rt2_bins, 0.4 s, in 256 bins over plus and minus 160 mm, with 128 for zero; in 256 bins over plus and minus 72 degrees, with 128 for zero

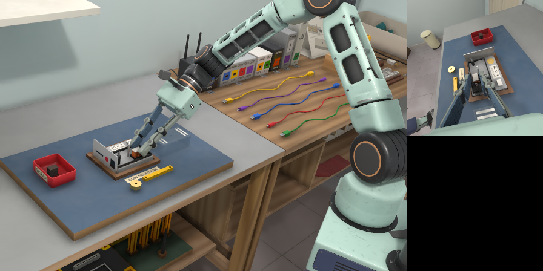R 580 17 76, 26 69 -68, 94 -35 1, 24. Camera 83 977 757, 29 -81 -50, -90 -41 15

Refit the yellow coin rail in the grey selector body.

0 121 128 147 127 128 128 202
